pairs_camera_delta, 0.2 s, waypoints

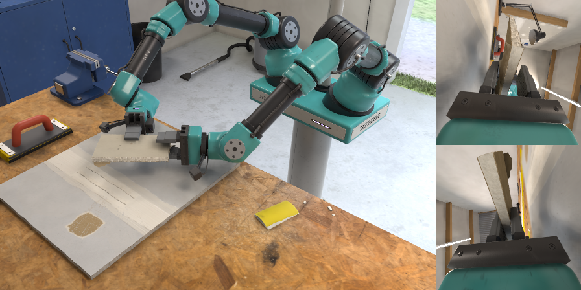R -229 -12 1151, -1 57 -82, 0 82 57, 12. L -146 0 1129, -100 -1 1, 0 -82 -57, 37. Camera 736, 0 -82 -58

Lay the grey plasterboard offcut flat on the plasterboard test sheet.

R: position x=+0 y=-1 z=-1 rotation rx=-0.2 ry=+0.0 rz=+0.0 grip=-3 | L: position x=+16 y=+0 z=+0 rotation rx=+0.1 ry=+0.0 rz=+0.0 grip=+23
